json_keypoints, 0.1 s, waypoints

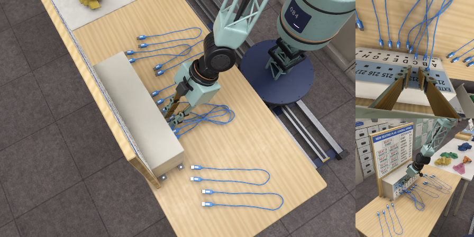R 883 153 158, 49 0 -87, 0 100 0, 26. Camera 1017 463 1093, -15 -30 -94, -86 51 -2
{"arm": {"points": [823.2, 152.6, 261.9, 882.5, 129.8, 157.5, 882.6, 175.8, 157.6]}}

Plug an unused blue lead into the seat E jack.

{"arm": {"points": [820.4, 153.5, 261.7, 880.0, 143.1, 157.6, 880.1, 163.1, 157.6]}}
